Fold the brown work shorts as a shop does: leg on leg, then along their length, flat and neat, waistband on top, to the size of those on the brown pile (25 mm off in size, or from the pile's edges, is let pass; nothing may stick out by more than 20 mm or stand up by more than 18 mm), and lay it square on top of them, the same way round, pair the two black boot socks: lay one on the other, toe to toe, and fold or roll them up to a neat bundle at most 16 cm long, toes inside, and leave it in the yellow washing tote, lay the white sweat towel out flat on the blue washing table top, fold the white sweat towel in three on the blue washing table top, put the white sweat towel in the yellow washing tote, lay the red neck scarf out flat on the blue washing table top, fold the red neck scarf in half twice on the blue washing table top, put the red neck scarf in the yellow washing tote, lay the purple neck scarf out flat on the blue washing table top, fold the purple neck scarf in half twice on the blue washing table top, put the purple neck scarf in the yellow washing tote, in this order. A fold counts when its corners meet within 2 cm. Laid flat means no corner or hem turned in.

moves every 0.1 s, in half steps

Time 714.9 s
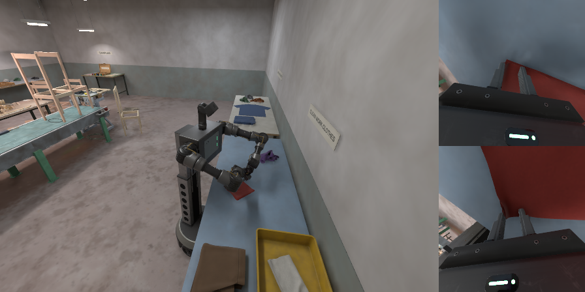C531 R522788561476591534551542425030e528703481 L560788588476591534552542425030e598687605

hold
hold
hold
R497496505500500500515 L497496505500500500515
R491492509500500500530 L494492511500500500530
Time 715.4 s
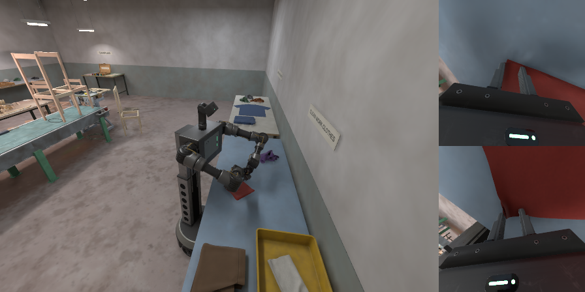C531 R521787561476591534551542425030e528703481 L559788588476591535552542426035e598687606

R490492514 L490492514
R490492514500498500529 L490492514500500500522
R494494511 L491494509
R497496507500500500500 L497496505
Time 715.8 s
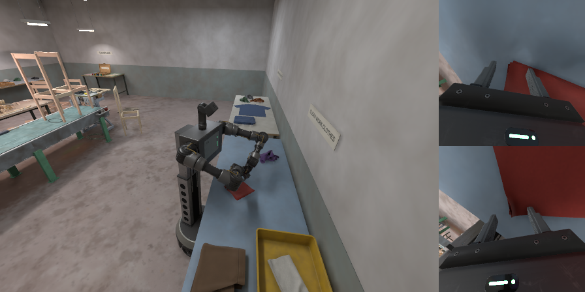C531 R520786564475591534552542425064e529703483 L558786591476591534552542426064e599686608

hold
hold
hold
R498496500e504490499 L498496500
R498492500 L498492500
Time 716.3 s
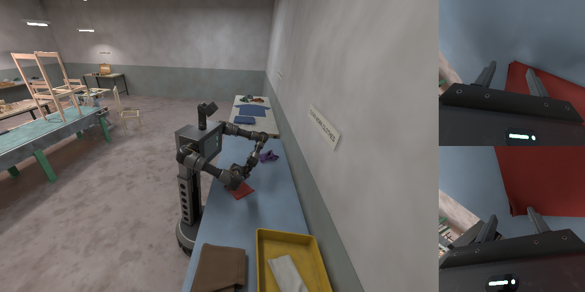C531 R519785564476591534551542425064e529702483 L557785591476591535552542426064e599686608

R500484500 L500484500
R500476500500500500496 L500476500500500500496
R502470498495500497500 L500470498495500497500
R502466498491500493489 L502466498491500493489e506468511
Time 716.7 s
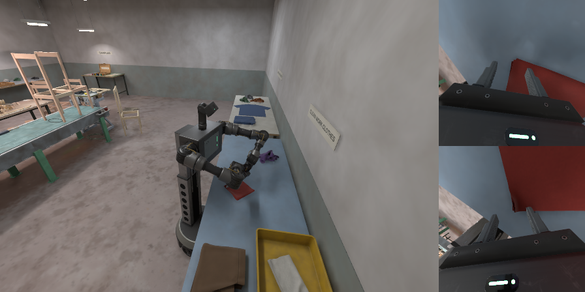C531 R520780564477592532552540424054e531699483 L558780590477592533552540425054e600683609

R503464495482500487500 L503464495482502487500
R505466493475500482495 L505466493475500482495
R505472493473500482500 L505472493473500482500
R505478493475500484497 L505478493477500483497
